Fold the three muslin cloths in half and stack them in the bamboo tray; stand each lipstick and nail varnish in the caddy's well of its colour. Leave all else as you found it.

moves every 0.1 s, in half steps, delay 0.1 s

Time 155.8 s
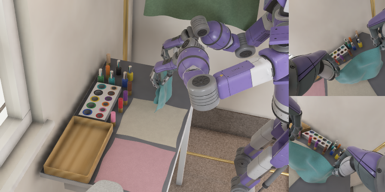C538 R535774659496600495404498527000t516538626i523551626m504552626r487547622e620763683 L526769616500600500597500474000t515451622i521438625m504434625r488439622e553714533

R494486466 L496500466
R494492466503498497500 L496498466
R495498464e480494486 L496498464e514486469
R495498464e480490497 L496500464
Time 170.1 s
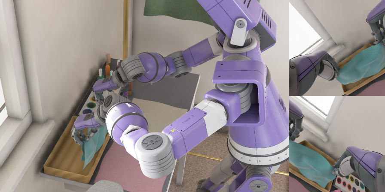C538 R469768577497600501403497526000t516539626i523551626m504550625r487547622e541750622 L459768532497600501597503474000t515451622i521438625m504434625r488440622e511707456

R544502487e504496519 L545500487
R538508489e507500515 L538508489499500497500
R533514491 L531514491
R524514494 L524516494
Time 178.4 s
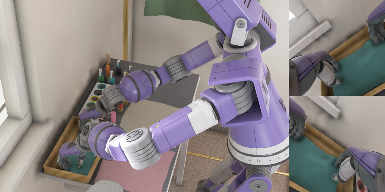C538 R455807580505600499404505526023t515528624i521566625m504565625r488566622e539750616 L443807537505600499596495474023t515473624i521434625m504434625r488434622e502721476

L498502499
R496502500 L496502500
R493502502 L492502503
R488502504m499501500 L488502504
R485502505m499502500 L485502505m501498500
R483502504 L483502504
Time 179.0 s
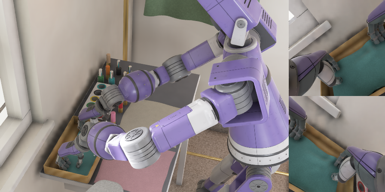C538 R453807580505600499404505526022t515528624i521566625m504564625r488566622e539750615 L442807537505600499596495474022t515473624i521435625m504436625r488434622e502722478

R483502504m500502501 L483502504
R483502504m500502501 L483502504m500498501
R483502506 L481500504i500498501
R481502504 L481502504m499498501
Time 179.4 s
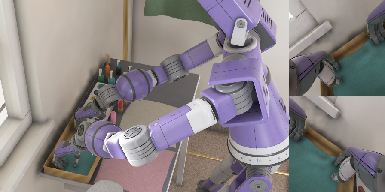C538 R450807581505600499404505527022t515528624i521565625m504565625r488566622e537748613 L439807538505600499596495474022t515473624i521436625m505435625r488434622e501722480

R484502503m501503501 L483502504
R486502503 L486502503
R488502504 L489502502i501497500
R492502503 L492502503
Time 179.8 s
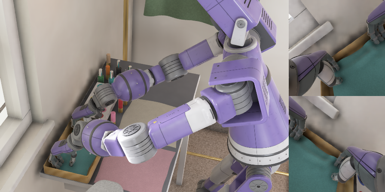C538 R447807582505600499404505526023t515528624i521565625m504565625r488566622e534746611 L435807539505600499596495474023t515473624i521435626m504434625r488434622e500722483

R496502500 L495502502
Ri500502500
Lm500499501
Rm499502501
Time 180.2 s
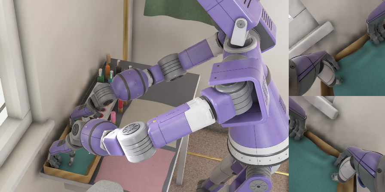C538 R446807582505600499404505527023t515528624i521565625m505566625r488566622e534745610 L434807539505600499596495474024t515473624i522433625m504434625r488434622e500722484

Ri500501501 Li499500501
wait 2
Rm500502501
R499500502t500496500i500504500m500506501r500504500 Lt500502500i500497500m500496501r500497500
R502496501500498500500t500491500i500511500m500513501r500509500 L501498498t500508500i500490499m500489500r500492500
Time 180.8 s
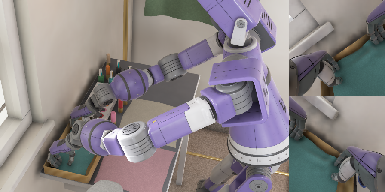C538 R446807582505600499404505526024t515528624i521566626m504566625r488566622e534745610 L434807539505600499596495474024t515473624i521434626m504434626r488433622e500722484

R504492500499498502500i500512499m500513500 L503492497499500502500t500509500i500488499m500486500r500491500
R507488498500500504500i500506499m500510499 L506488496500500504500m500488500r500494500
R509484499502500505500i500500499r500502500 L510486497500500506500i500498500m500497500
R516488497502500505500i500498500m500499500 L517490496500500506500i500502500m500503500
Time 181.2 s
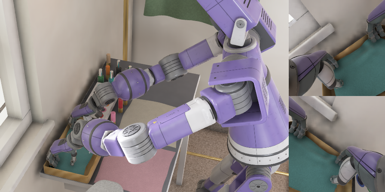C538 R446806582503600499403504526044t515519624i521577625m504579626r488575622e535746612 L435806539503600499596496474044t515481624i521423625m504421626r487425622e500722482

R522494493502500507500m500495500 L524494494502500505500
R527500491502500507500 L527498491502500505500m500503500
R531500491502500507500m500497500 L529498492502500507500
R533500491502500505500 L531500492502500507500
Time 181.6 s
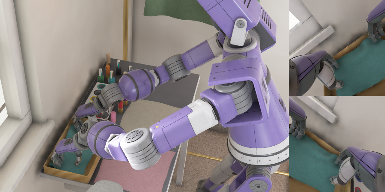C538 R450804581498600500403498526043t515519624i521576625m504577625r488575622e539750616 L439804538499600500597501474043t515482624i521424625m504424626r487424622e502722476

R531500492500500504500 L531500492502500505500
R524502492500500504500 L526502493502500505500
R521506495502500505500 L522506493500500504500
R515510495 L517512496501500503500
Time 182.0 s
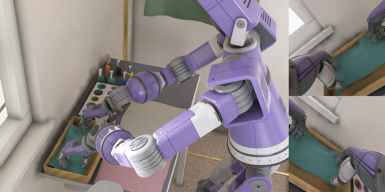C538 R457804579494600501404494526042t515519624i521575625m504576625r488575622e544754619 L445804536494600501596506474042t515482624i521424625m504425626r487424622e506723471

R511516498501498503500 L512516496501500503500
R507516498 L507514498
R504512500 L504512500
hold
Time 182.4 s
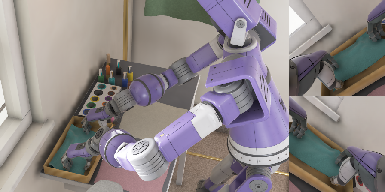C538 R459807579492600502404492525042t515519624i521575625m504576625r488576622e546756619 L447807535492600502596508474042t515482624i521424625m504425626r487424622e508725470

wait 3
R500502500
L500502500
R500502500
R500502500
R497502501 L497502501
R493502502 L493502502
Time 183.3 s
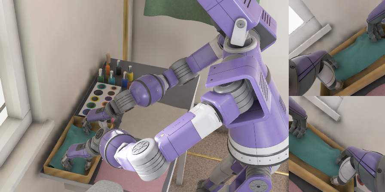C538 R459807579492600502403492525042t515519624i521575625m504576625r488576622e546756619 L448807536492600501596508474042t515482624i521424625m504425626r487424622e508726470

R489502502 L489502502t500499500
R486502503 L486502503
R483502504t500501501 L483502504
R483502506 L481502506
